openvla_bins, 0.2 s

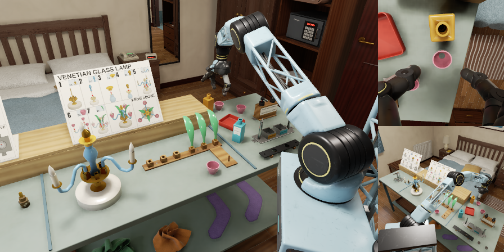R 174 -213 1568, -1 83 55, -53 -48 70, 71, tips 0 -48 176, 30 125 157, 0 46 178, -30 122 159. Base. Camera 1651, 1 -84 -54

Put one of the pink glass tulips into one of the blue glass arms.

133 146 148 128 128 128 120 128 128 128 128 128 128 128 128 128 128 128 128 128 128 128
